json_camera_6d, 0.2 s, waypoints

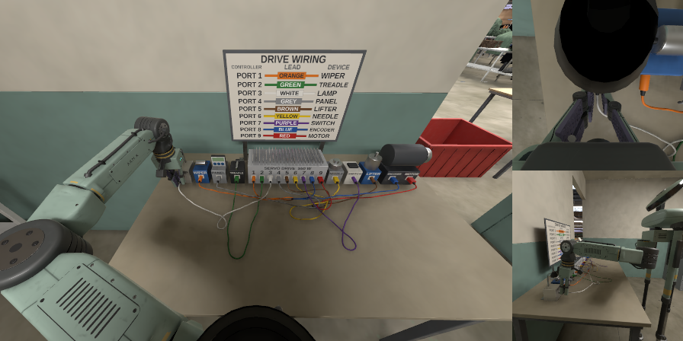R -304 39 715, 0 66 75, 100 -1 2, 12. Base. Head 0 40. Camera 541, 0 -77 -64
{"arm": {"position": [-0.304, 0.039, 0.715], "rotation": [-0.020, -0.754, 0.656, 1.000, -0.014, 0.015], "gripper": 0.012}, "base": [0.000, 0.000, 0.000], "head": [0.000, 0.697]}

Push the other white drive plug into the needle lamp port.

{"arm": {"position": [-0.304, 0.031, 0.726], "rotation": [-0.021, -0.763, 0.646, 1.000, -0.013, 0.017], "gripper": 0.000}, "base": [0.001, 0.000, 0.000], "head": [0.000, 0.696]}
